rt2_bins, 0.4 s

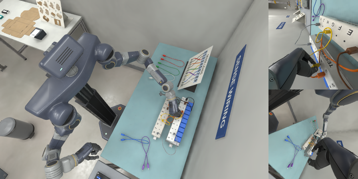R 280 -303 348, 56 10 -82, -18 98 0, 14, tips 15 26 124, 15 68 125, 6 43 74, -10 40 66, -22 39 59. L 631 163 130, 77 1 -64, 0 100 0, 0, tips 16 -35 125, 16 -56 127, 7 -45 63, -10 -43 56, -22 -42 51. Base. Camera 574 -203 1222, -29 35 -89, 89 44 -12

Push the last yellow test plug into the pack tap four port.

0 128 127 128 128 128 128 217 128 128 128 128 128 128 128 128 128 128 128 128 128 128 128 128 131 116 128 128 128 255 126 128 128 128 128 128 128 128 128 128 128 128 128 128 128 128 128 128
